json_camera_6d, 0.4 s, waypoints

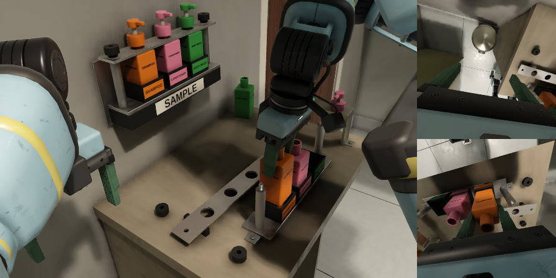R 126 42 634, -4 80 60, -61 45 -65, 47. L -176 110 462, 6 84 54, 61 -46 65, 110. Base. Camera 1309, -6 -84 -54
{"right": {"position": [0.126, 0.042, 0.634], "rotation": [0.788, 0.393, -0.475, -0.615, 0.451, -0.647], "gripper": 0.047}, "left": {"position": [-0.176, 0.110, 0.462], "rotation": [-0.793, -0.289, 0.537, 0.607, -0.456, 0.651], "gripper": 0.110}, "base": [0.000, 0.000, 0.000]}

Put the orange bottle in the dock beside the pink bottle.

{"right": {"position": [0.127, 0.064, 0.648], "rotation": [0.794, 0.393, -0.464, -0.606, 0.452, -0.655], "gripper": 0.043}, "left": {"position": [-0.176, 0.110, 0.462], "rotation": [-0.792, -0.289, 0.537, 0.607, -0.455, 0.651], "gripper": 0.110}, "base": [0.000, 0.000, 0.000]}
